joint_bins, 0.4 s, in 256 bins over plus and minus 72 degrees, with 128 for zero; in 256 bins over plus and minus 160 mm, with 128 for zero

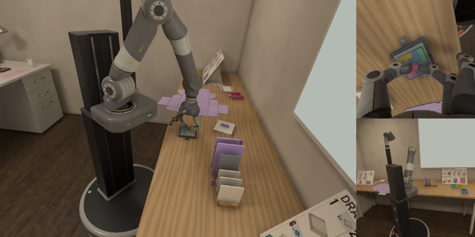R joints -17 25 40 137 -43 33 -107, 269 295 34, 0 0 -100, -100 -9 0, 12, tips 0 -20 158, 30 105 171, 0 15 160, -30 105 171. Torso joints 697. Base. Camera 815 -460 655, -55 66 -52, 75 66 6

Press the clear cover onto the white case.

127 129 127 128 127 127 129 14 128 127 129 128 128 128 128 130 129 128 128 128 128 128 128 128
